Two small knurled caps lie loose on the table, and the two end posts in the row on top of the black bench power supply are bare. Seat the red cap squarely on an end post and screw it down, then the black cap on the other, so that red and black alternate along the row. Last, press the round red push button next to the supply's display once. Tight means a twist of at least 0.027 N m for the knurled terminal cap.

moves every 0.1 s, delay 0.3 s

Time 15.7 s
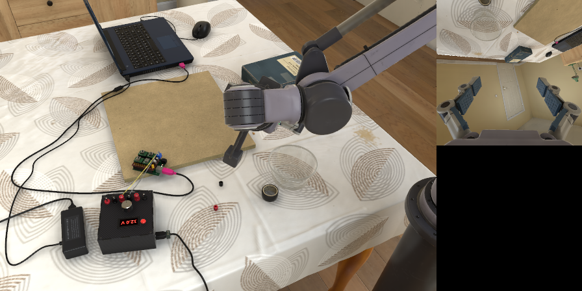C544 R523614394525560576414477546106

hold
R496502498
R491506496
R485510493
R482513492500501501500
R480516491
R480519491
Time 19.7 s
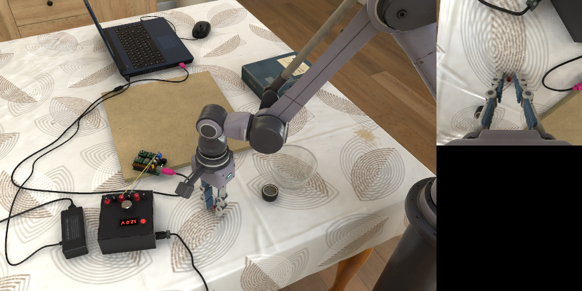C544 R497674385500600500422500562021

hold
R495486499
R489471499
R476465497
R461467495
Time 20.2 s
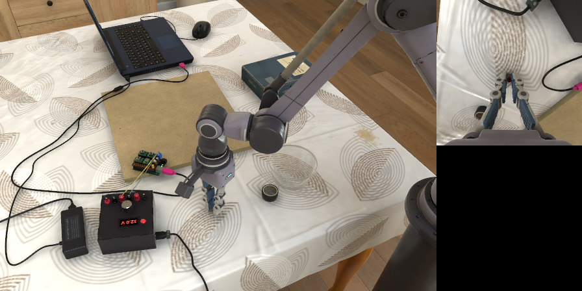C544 R497674385500600500422500562009

R448473494
R440479493
R435484493
R435490492
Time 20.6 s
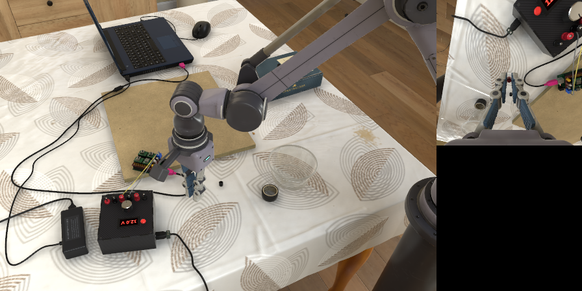C544 R484659384501600500422500562009

R437495493
R442499493
R451505494
R462509496
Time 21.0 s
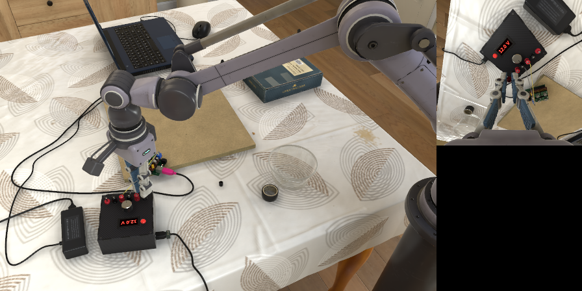C544 R461654381501600500422501562009

R479507498
hold
hold
hold
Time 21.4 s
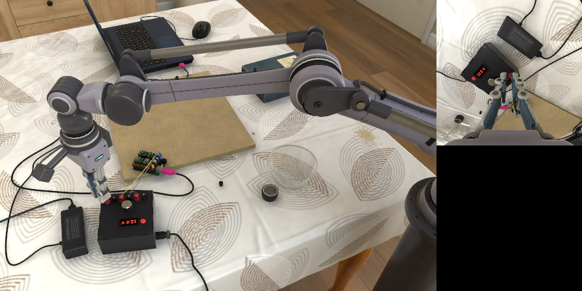C544 R440655378501600500422500562009

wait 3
R502501503
R504503505
R504503505
R502503503
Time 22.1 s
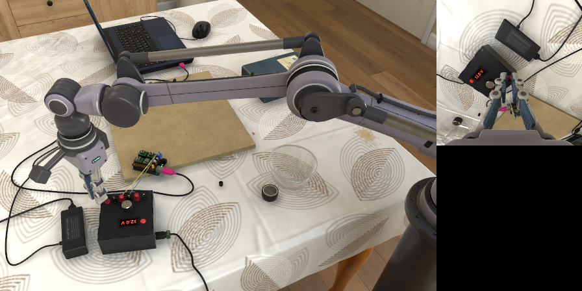C544 R439656378500600500422500562009

hold
hold
hold
R500500500500501500500
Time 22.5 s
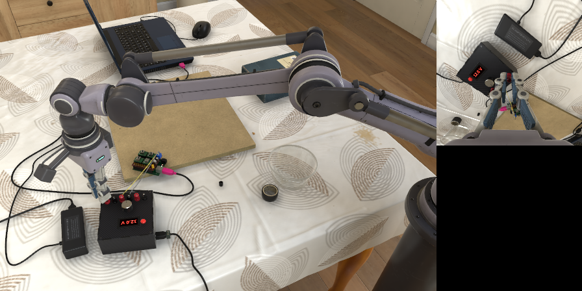C544 R440657380500600500422500562009

R500500500500505500500
R500501500500506500500
R500503500
R500504500
R500504500
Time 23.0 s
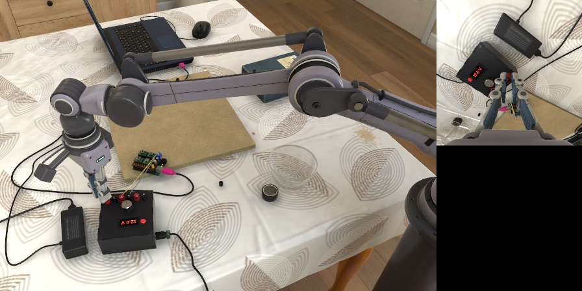C544 R440657380500600500423500563009

R500505500
R500500500
hold
hold
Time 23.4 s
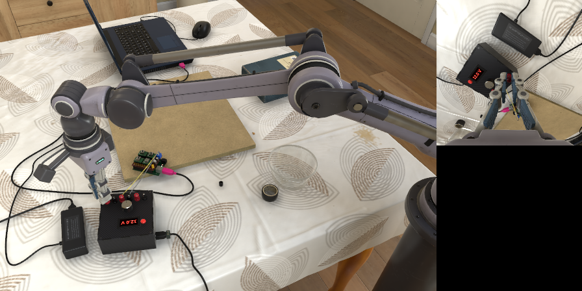C544 R440658380500600500425500567009

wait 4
R500501500
R500503500
R500504500
R500505500
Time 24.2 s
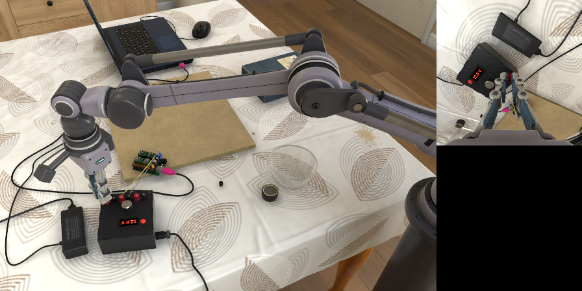C544 R440658380500600500425500567009

R500505500
R500504500
R500500500
hold
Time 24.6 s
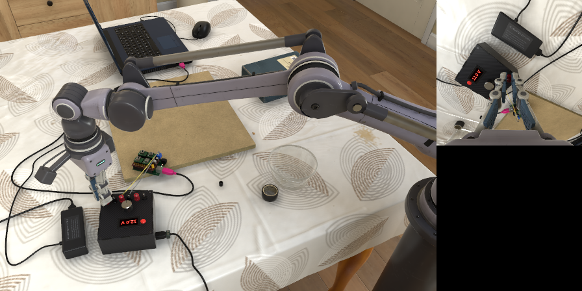C544 R440659380500600500425500567009

hold
hold
hold
hold
R499500501499522499500
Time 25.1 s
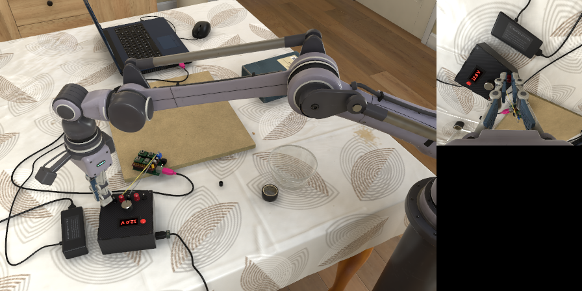C544 R440659380500600500425500566009

R498500502499544499500
R498500503500553500500
R499500503501553500500
R499500504500554500500
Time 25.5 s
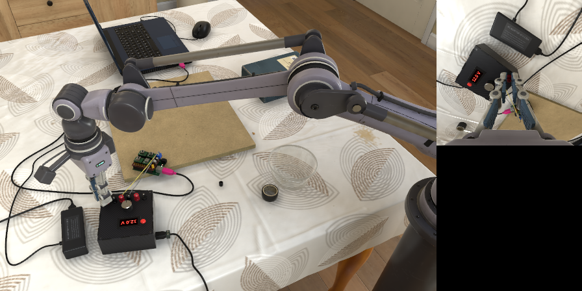C544 R440659380500600500434500575009

R500500504500554500500
R501500504500554500500
R501500502500546500510
R500499500500507500506
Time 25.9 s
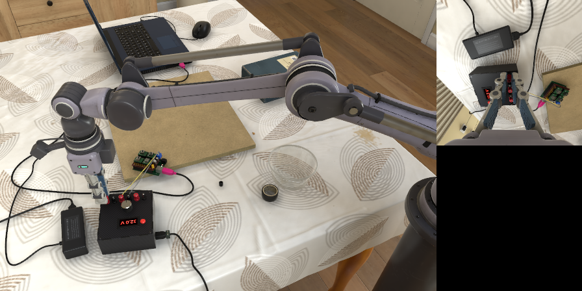C544 R439659381500600500506500600009

R499499498500465500500
R499499496500443500500
R500500496500440500500
R500500496500440500500
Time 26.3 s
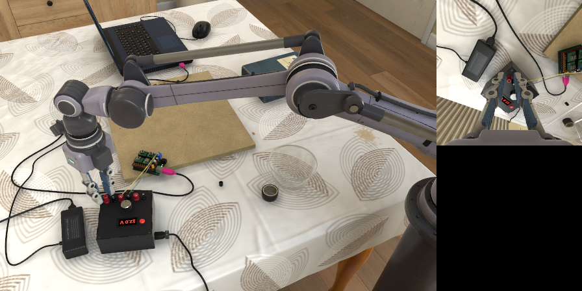C544 R440659382499600500555500583016

R501500497500439500500
R502500497500439500500
R502500497500448500494
R500500499500489500500
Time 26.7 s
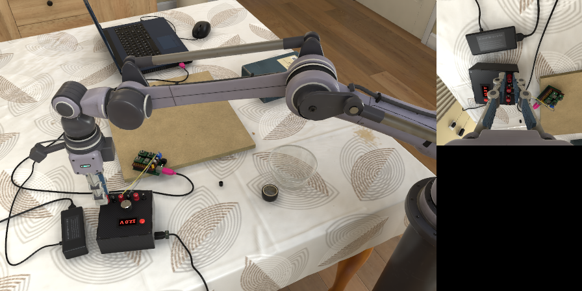C544 R439659381500600500474500596015

R499500502500533500500
R498500503500556500497
R499500504500561500500
R499500504500561500500
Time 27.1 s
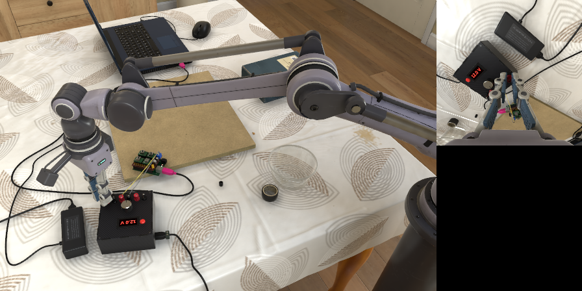C544 R440659380500600500420500560010

R500500504500561500500
R501500504500561499500
R501500503500552500505
R500500501500511500500
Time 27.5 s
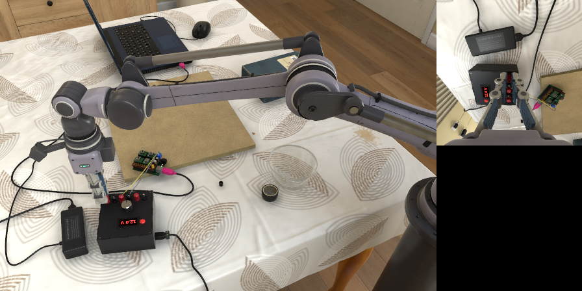C544 R439659381500600500498500600009

R499500498500466500500
R499500496500444500500
R500500495500439500500
R500500496500439500500
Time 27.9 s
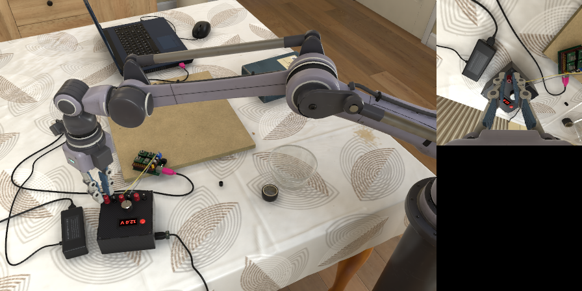C544 R440659382500600499555501583014

R501500497500439501500
R502500497500440501500
R502500497500448500494
R501500499500488500500
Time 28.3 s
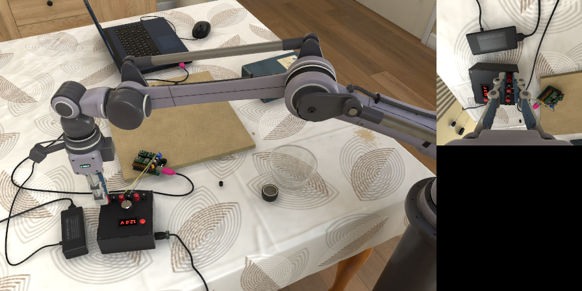C544 R439659381500600499473501596014

R499500502500532500500
R498500503500554500500
R498500504500558499497
R499500504500559499500
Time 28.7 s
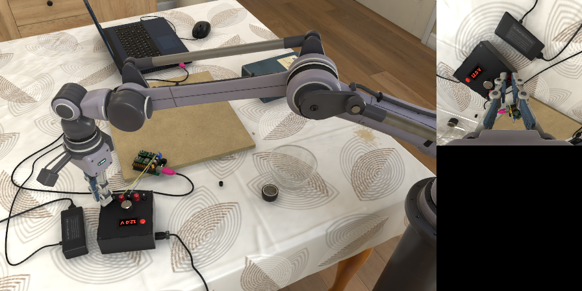C544 R440659380500600500420500560009

R500500504501559500500
R501500504501558500500
R501500503500554500500
R501500502500535500500
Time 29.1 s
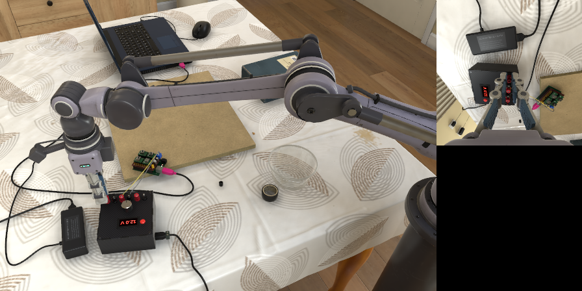C544 R439659381500600499495501600009

hold
hold
hold
R499500499500476500506
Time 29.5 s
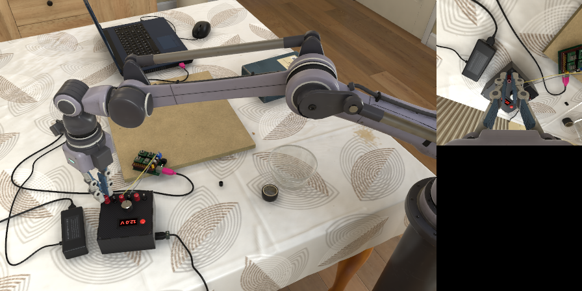C544 R440659382500600500562501579009

R499500497500452500500
R499500496500443500500
R499500496500442500500
R500500497500442500500
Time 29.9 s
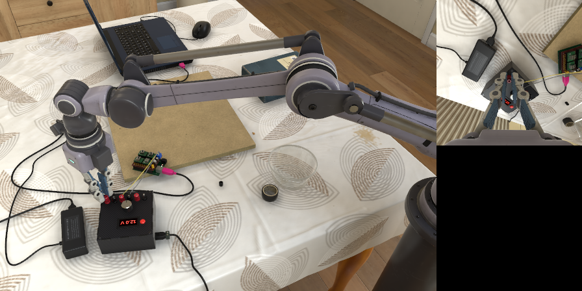C544 R440659382500600500552500585011

R501500496500441500500
R502499497500441500500
R502499498500450500493
R501500500500491500500
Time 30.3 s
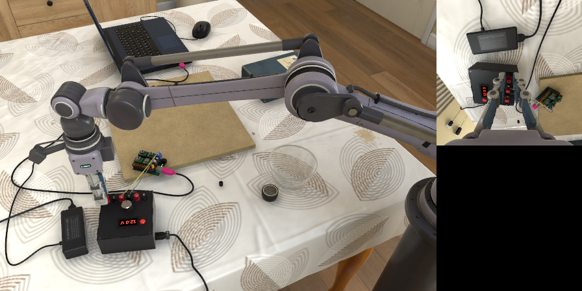C544 R439659381500600500471500596015

R499501501500534500500
R498500503500556500500
R499500503500561500500
R499501504500561500500
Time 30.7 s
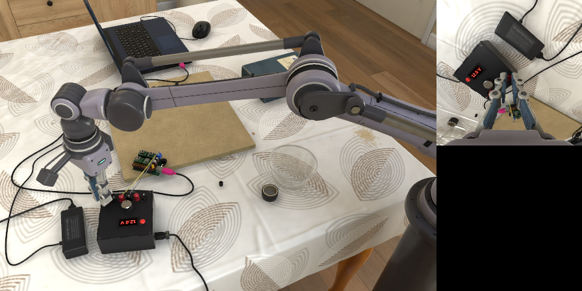C544 R440659380500600500423500564009

R500501504500561500500
R501501504500561500500
R501501503500552500505
R500500501500511500500
